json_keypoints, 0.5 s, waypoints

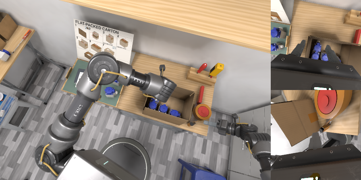R 575 -295 128, -9 76 -64, 7 -64 -77, 0. L 598 66 252, 40 15 -90, 19 -98 -8, 69. Base. Camera 256 17 1046, 29 17 -94, 51 -86 1
{"right": {"points": [585.4, -387.0, 204.7, 574.1, -289.1, 135.6, 575.5, -301.8, 120.2]}, "left": {"points": [549.8, 48.0, 360.4, 606.3, 22.8, 248.3, 588.9, 110.2, 255.5]}, "base": [0.0, 0.0, 0.000]}

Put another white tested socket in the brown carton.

{"right": {"points": [585.8, -385.9, 205.0, 574.4, -287.9, 136.0, 575.7, -300.9, 120.4]}, "left": {"points": [542.1, 194.3, 339.5, 592.7, 151.9, 229.2, 581.9, 243.6, 227.7]}, "base": [-0.1, 0.0, 0.000]}
